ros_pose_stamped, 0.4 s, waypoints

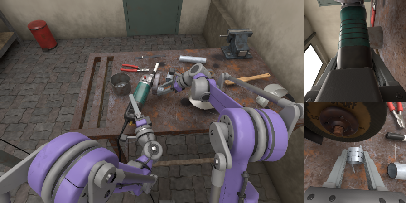R 579 -86 20, 28 64 -72, 94 -34 7, 35. L 455 54 101, 95 29 5, 5 0 -100, 59. Camera 33 -5 665, 59 -4 -80, -7 -100 0
right_pose: {position: {x: 0.5795, y: -0.0858, z: 0.0204}, orientation: {x: -0.752, y: -0.541, z: -0.324, w: 0.190}}
right_gripper: {position: 0.0351}
left_pose: {position: {x: 0.4548, y: 0.0539, z: 0.1008}, orientation: {x: -0.558, y: 0.404, z: -0.436, w: 0.579}}
left_gripper: {position: 0.0589}

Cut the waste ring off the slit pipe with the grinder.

right_pose: {position: {x: 0.5794, y: -0.0856, z: 0.0180}, orientation: {x: -0.752, y: -0.542, z: -0.323, w: 0.189}}
right_gripper: {position: 0.0254}
left_pose: {position: {x: 0.4553, y: 0.0539, z: 0.1034}, orientation: {x: -0.558, y: 0.397, z: -0.444, w: 0.578}}
left_gripper: {position: 0.0500}
